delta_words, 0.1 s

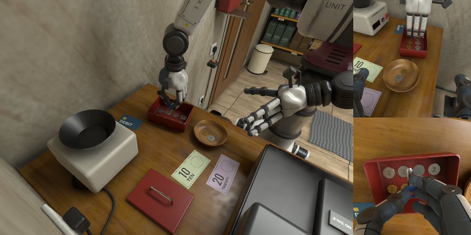R 11 442 514, -1 100 0, 93 1 -37, 5, tips 0 -11 144, 23 5 146, 0 11 147, -23 6 146. L 241 354 425, -82 50 28, 33 1 94, 126, tips 0 76 145, 23 -103 129, 0 -74 147, -23 -103 129. Camera 517, 5 71 71, 100 -7 0

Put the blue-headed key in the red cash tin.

R down 5 tipaway 0 close 5t500504499i500501500m500495498r500500500 L right 0t500500500i500500500m500501500r500500500
